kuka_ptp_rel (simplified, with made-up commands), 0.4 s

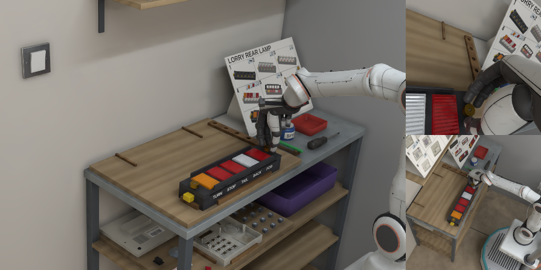R joints 10 -1 114 -30 39 22, 609 -116 95, 0 0 -100, 88 -47 0, 24, tips 14 45 175, 35 88 176, 9 92 178, -14 61 80, -32 59 72. Torso joints 384. Camera -462 1258 969, 63 -63 -45, -68 -73 7

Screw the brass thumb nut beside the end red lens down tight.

PTP_REL {A1 5.29, A2 0.52, A3 -0.56, A4 25.34, A5 -2.44, A6 -37.87}
GRIP(27.0)
SET_thumb({thumb_x 5.6, thumb_y -1.9, thumb_z 1.3})
SET_index({index_x -1.0, index_y 1.9, index_z 1.0})
SET_middle({middle_x 0.0, middle_y -1.1, middle_z 0.0})
SET_ring({ring_x 0.0, ring_y -2.4, ring_z 6.6})
SET_little({little_x 1.0, little_y -3.0, little_z 8.5})
